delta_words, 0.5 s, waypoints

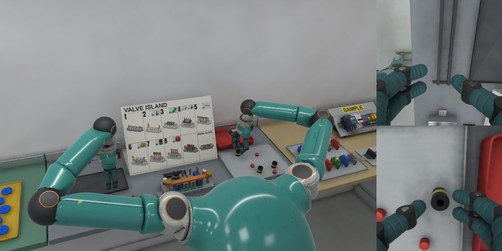R 309 935 1183, -1 100 3, -36 -4 93, 31, tips 0 -25 145, 12 24 147, -12 23 146. L -225 828 820, 0 100 0, -35 0 94, 28, tips 0 23 145, 12 -22 147, -12 -23 147. Base. Camera 982, 4 57 82, 100 -7 0

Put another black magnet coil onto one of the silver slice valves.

R down 14 tipaway 0 close 2t500502500i500498500m500498500 L right 0 tipaway 0 open 1t500499500i500501499m500500500 B500500500
